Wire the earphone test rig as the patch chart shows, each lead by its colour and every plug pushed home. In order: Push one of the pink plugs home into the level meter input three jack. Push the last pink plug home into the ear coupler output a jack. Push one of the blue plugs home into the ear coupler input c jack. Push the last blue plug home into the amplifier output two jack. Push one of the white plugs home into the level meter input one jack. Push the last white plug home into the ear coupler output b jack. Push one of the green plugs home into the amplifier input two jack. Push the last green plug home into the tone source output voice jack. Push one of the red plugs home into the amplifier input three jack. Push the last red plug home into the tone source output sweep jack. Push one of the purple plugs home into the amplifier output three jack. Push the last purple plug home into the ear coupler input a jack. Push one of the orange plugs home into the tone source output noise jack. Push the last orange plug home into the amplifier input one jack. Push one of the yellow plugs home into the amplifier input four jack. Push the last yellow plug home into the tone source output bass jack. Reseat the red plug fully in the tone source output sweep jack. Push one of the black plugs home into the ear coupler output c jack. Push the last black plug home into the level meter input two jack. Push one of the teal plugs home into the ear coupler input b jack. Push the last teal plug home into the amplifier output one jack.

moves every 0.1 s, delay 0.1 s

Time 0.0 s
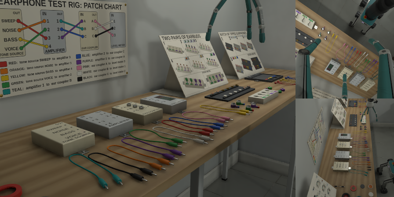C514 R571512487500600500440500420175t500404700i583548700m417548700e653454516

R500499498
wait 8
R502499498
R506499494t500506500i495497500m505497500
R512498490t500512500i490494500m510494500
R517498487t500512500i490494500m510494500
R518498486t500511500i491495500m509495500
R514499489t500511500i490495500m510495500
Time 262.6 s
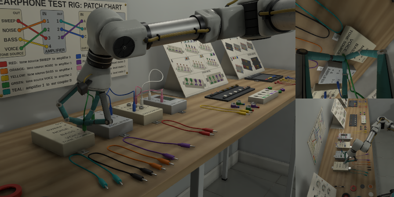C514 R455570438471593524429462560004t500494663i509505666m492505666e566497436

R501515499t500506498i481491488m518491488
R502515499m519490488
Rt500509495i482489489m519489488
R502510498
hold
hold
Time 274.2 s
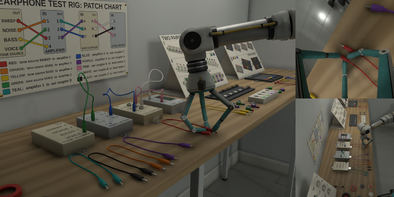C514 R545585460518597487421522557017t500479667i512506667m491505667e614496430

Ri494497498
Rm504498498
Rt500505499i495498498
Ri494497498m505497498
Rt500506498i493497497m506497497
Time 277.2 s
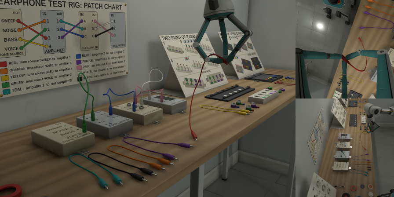C514 R552530452512598487439518577011t500484666i509505665m491504666e623485425

R502465493501507500500e505468492
R501463492501508500500e505466491
R498459490501511501500e501465492
R493457486502513501500e499469493
R487458484502516501500
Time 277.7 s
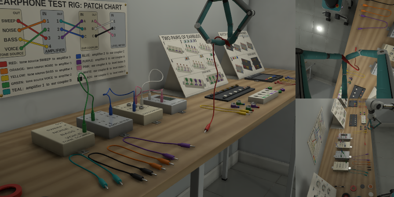C514 R552518450511599487446517583011t500484666i509505666m491504666e624475423

R482461483503517501500
R478467483503518502500e488483501
R475472483503518502500e488488502
R474479484502517502500e487493504
R473484485502516502500e486495505
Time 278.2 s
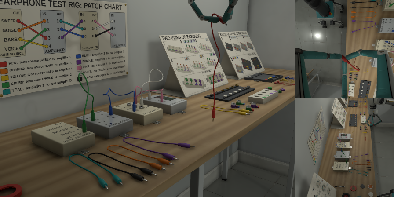C514 R545504444506599489466513593011t500484666i509505666m491504666e621465422

R474490486502515501500
R474494487502514501500
R477497488501512501500
R480498489501510502500
R485499492501508502500
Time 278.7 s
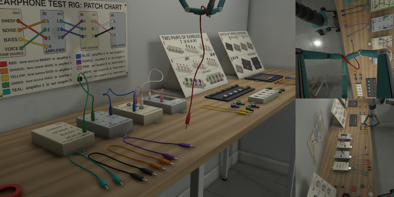C514 R535501440503599490486510598011t500484666i509505666m491504666e615461423

R489499494
R494499496501503501500
hold
R499498498
R500498498
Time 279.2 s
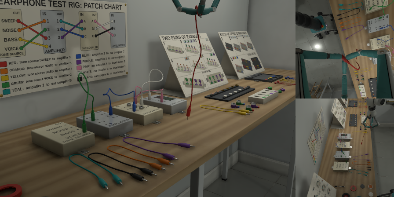C514 R530501438500600491493509599011t500484666i509505666m491504666e613459423

hold
hold
hold
hold
hold
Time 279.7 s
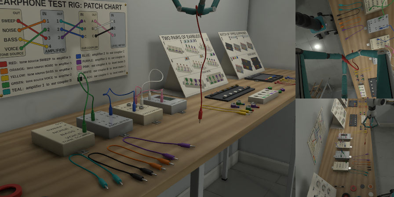C514 R530501438500600491493509599011t500484666i509505666m491504666e613459423

hold
hold
hold
R500499502
R500500506
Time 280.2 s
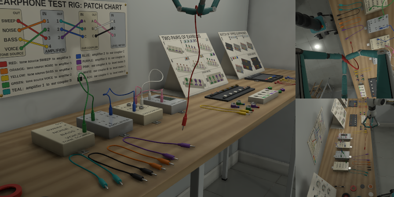C514 R530501438500600491493509599011t500484666i509505666m491504666e613459423

R500503514
R499505520501500499500
R498511523502500499500
R497516524504500500500
R495524518507500500500
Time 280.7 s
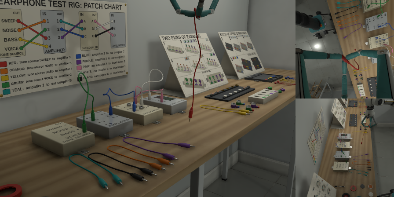C514 R530502444501600492493508599011t500484666i509505666m491504666e612460424

R493531512509500501500
R489537505512500501500e506514503
R485541501513500501500e504513503
R479543500515500501500e500511504
R472545500515500502500e492506505
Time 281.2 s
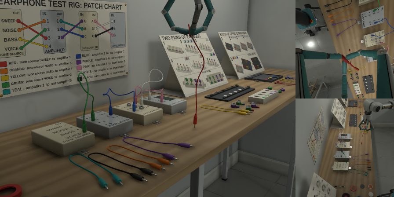C514 R526515450500600503493497600011t500484666i509505665m491504666e613464426

R464545501516500502500e484503507
R458545502517500502500e474500509
R454545502518500502500e466507513
R451546503518500502500e459508514
R449545502517500502500
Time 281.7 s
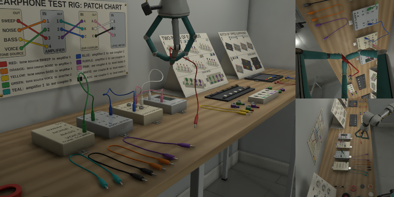C514 R513533453500597525494475597011t500484666i509505665m491504666e605464429

R447541503516499502500
R445537502515499502500e443513511
R442532503514499502500e440515509
R440528503512500502500
R438525503511500502500
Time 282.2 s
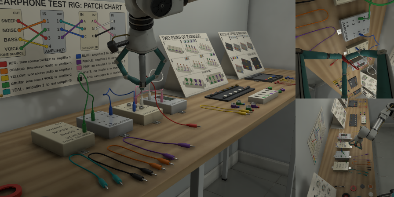C514 R492549456499590545494455589011t500484666i509505665m491504666e583467433

R440524503510500502500
R443524504509499502500e440514495
R453525505508499501500e450514494
R464526506506499501500e462516495
R478525506e475515497
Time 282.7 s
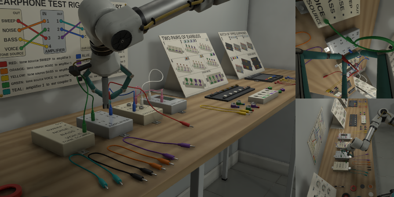C514 R469558459497583556495444583011t500484666i509505665m491504666e558472432

R488522506503500501500
R495517503
R499512501
hold
hold
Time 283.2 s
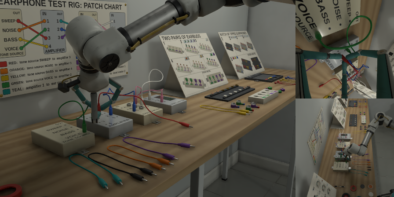C514 R463567461497581559495441581011t500484666i509505665m491504666e550476431

hold
hold
R500499499
hold
R500499499
